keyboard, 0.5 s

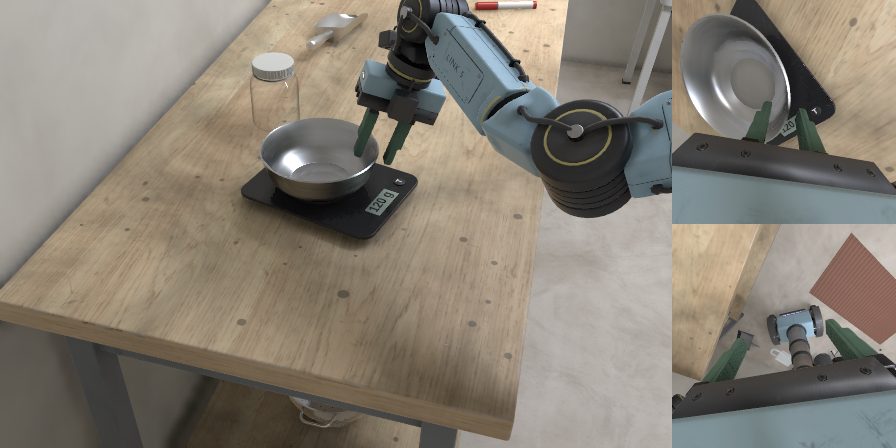R 529 334 1063, 0 100 0, 88 0 48, 110. L 53 575 883, -33 94 -3, 94 33 5, 35. Camera 1548, 0 63 78, 100 0 0

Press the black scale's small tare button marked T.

L> d34 f1 w5 i1 l12 x35
